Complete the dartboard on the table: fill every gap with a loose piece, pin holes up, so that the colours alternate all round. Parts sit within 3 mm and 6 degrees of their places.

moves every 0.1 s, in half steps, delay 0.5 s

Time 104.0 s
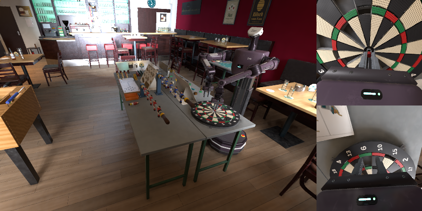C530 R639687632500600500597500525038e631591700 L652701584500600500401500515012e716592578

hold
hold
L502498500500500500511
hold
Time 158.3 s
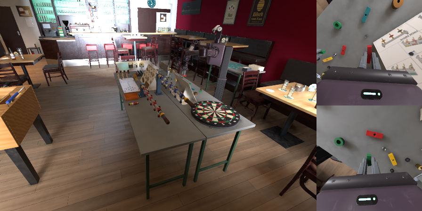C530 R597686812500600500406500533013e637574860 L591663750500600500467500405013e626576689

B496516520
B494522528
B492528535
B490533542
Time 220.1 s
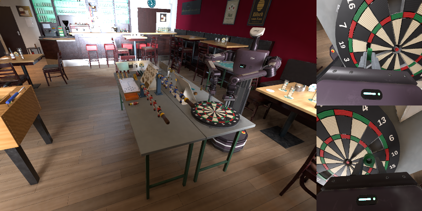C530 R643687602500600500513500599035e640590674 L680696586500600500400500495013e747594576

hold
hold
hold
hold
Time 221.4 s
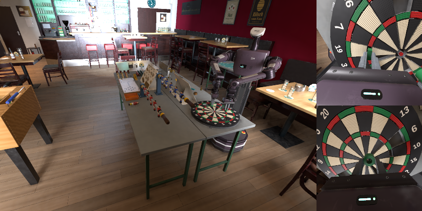C530 R642687590500600499520501598035e649592660 L681699585500600500400500495013e747597577

L502516500
L502508500
hold
hold
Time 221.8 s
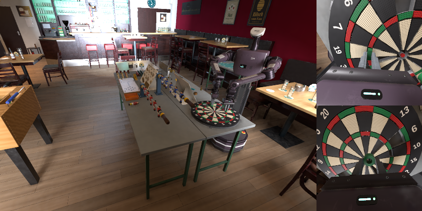C530 R642687590500600499520501598035e649592660 L681703585500600500400500495013e746598577

L504498503500500500511
hold
hold
L502498500
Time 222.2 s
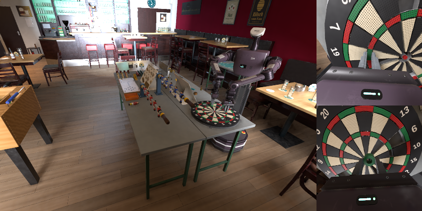C530 R642687590500600499520501598035e649592660 L681705585500600500400500495013e746600578

hold
hold
hold
hold
hold
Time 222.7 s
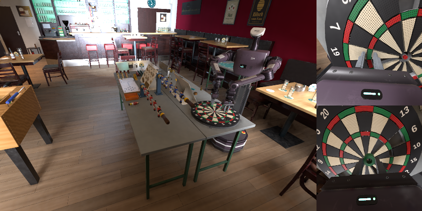C530 R642687590500600499520501598035e649592660 L681705585500600500400500495024e746600578

L502498502
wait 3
R518502491502498500500 L504480501
R534510482502496500500 L513458498
R546530474500494500500 L542434484500504500500
R546548474500494500500 L568420476500508500500
R532548484500496500500 L564434494500512500500e550454461
R511536494 L541458520500514500500
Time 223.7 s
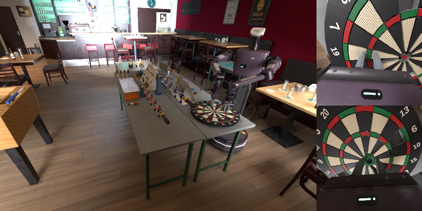C530 R643687590500600500520500598035e650593659 L681704585500600500400500495024e746599578

R499522504 L509480538500512498500
R499512506 L485492544500508498500
L486498532
L496500511
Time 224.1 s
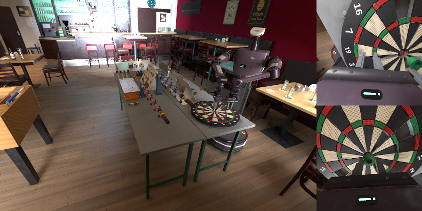C530 R652696584500600501515499599035e657598652 L692689583499600500400499500024e758589568

hold
hold
hold
R501498504
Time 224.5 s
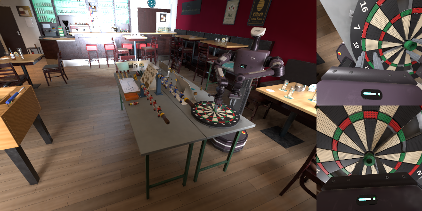C530 R652699584500600500515500599035e658600652 L691686590500600500400500507024e756588569

R501498506
R500498508
hold
hold
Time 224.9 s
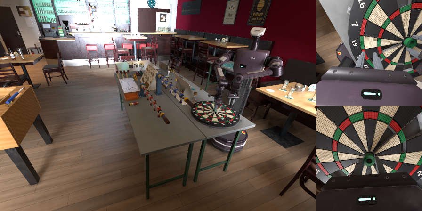C530 R652699584500600500515500599035e658600652 L691686590500600500400500507024e755588569

hold
R502502500
R502508498
R504514501
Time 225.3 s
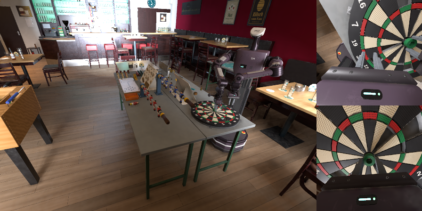C530 R652699585500600500515500599035e657600652 L691686590500600500400500507024e755588569

R504516503
R501518504
R502516502
R502508502
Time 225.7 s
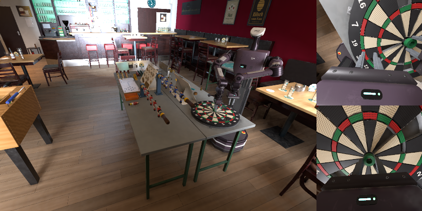C530 R652700584500600500515500599035e658601652 L691686590500600500400500507024e755588569

hold
hold
R501498504500500500511
hold
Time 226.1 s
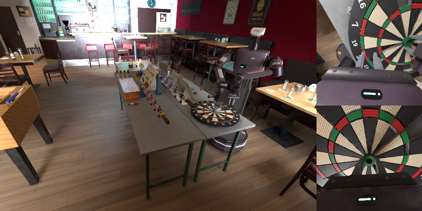C530 R652704584500600500515500599035e660603651 L691686590500600500400500507024e755588569

hold
hold
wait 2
R501474504500500500481
R498448512500502500500
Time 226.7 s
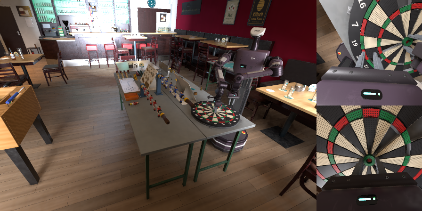C530 R652705584500600500515500599046e660603651 L691686590500600500400500507024e755588569

R483420537500508500500
R467402567500516500500e428434566
R452390590500522500500e427406584
R446390608500526500500e438396598
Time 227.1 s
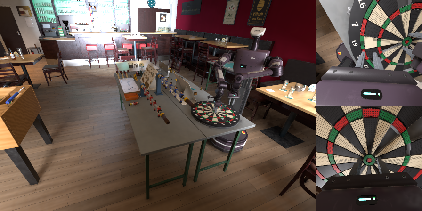C530 R652704584500600501515499599046e659602651 L691686590500600500400500507024e755588569

R446392612500528498500e456404601
R446396610502528498500e469424606
R444412609502526500500e482440602
R443432607502526500500e491452600
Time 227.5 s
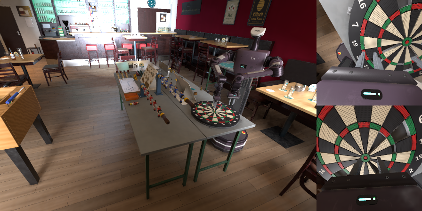C530 R646686593500600500523500597031e644587666 L691686590500600500400500507024e756588569

R444462609502528498500
R444486609502528498500
R445498607502526500500
R445498605500526500500
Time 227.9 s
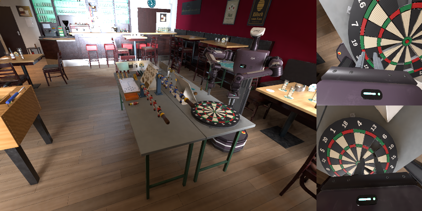C530 R634663617500600499543501590027e636569691 L691686590500600500400500507024e755588569

R447498606500526500500e509518577
R448498602502526500500e513518570
R460498580502520500500e511518549
R473500554502514502500e508510530
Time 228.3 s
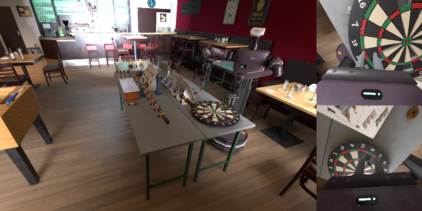C530 R621656641500600500560500580027e636569714 L691686590500600500400500507024e756588569

R489498526502508502500
hold
R502496500
hold
